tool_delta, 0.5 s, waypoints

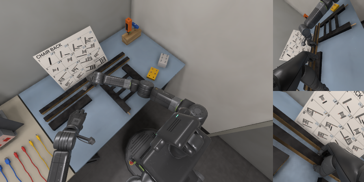R -276 913 480, -1 100 0, -73 0 69, 24, tips 15 27 124, 20 64 124, 4 68 125, -13 68 122, -28 66 109. L -269 777 151, -25 97 4, -17 0 -98, 96, tips 15 13 123, 21 -105 124, 4 -106 126, -12 -107 121, -28 -103 103. Base. Camera 930, 6 90 43, 100 -7 0

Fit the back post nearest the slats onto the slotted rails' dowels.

R499498482500500501485t505541480i500480493m501488496r501493498l501497499 L501495494499502498497t500490502i500508501m500504500r500505500l500504502 B500500500
